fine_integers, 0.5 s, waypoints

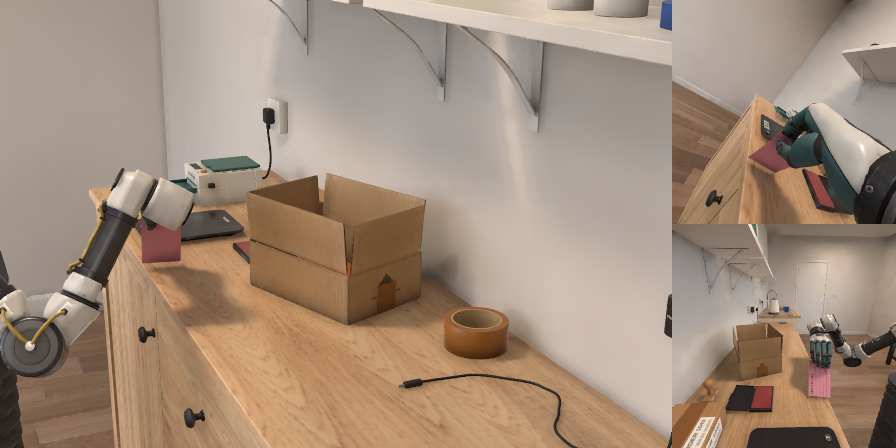R 454 -97 959, 6 59 -80, 11 80 60, 0, tips 16 45 122, 21 57 124, 4 55 125, -13 53 122, -27 55 109. Camera 85 -1834 1517, 38 87 -31, 92 -40 0
45443,-9694,95854,1952,29513,9777,0,1598,4522,12168,2068,5677,12446,394,5544,12464,-1272,5345,12173,-2741,5511,10908

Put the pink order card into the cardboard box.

52936,-7511,102854,6699,27845,10946,20,1692,5419,11884,2084,5041,12227,386,5134,12367,-1272,5270,12173,-2744,5477,10907
